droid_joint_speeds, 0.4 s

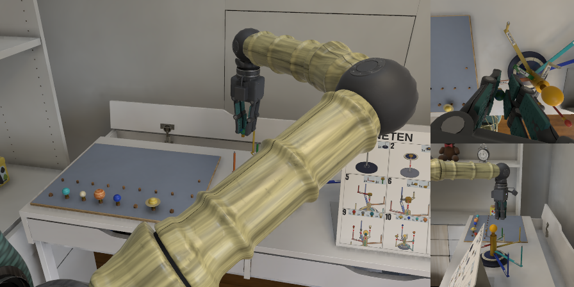R joints 128 50 52 87 -66 -85 53, 801 -399 211, -1 0 -100, -41 -91 0, 17. Torso joints 475. Camera -195 -419 669, 88 10 -46, 11 -99 0

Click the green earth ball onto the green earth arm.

[-0.11, -0.03, 0.01, -0.25, -0.01, 0.00, -0.34, 1.00, 0.004]
